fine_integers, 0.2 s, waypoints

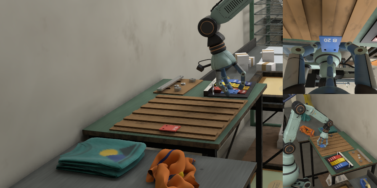R 304 28 78, -33 -5 -94, -35 -92 17, 49, tips 0 -35 147, 30 19 147, -23 14 145. Base. Camera -177 1688 559, 45 -85 -27, -89 -45 -7
30360,2779,7782,29361,-5826,-4812,4858,0,-3484,14692,2967,1936,14694,-2286,1358,14492,0,0,0

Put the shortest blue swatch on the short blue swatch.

32037,-1027,8557,29506,-263,-4059,3389,0,-2960,14589,2524,1220,14525,-2252,1350,14481,-6,-18,1
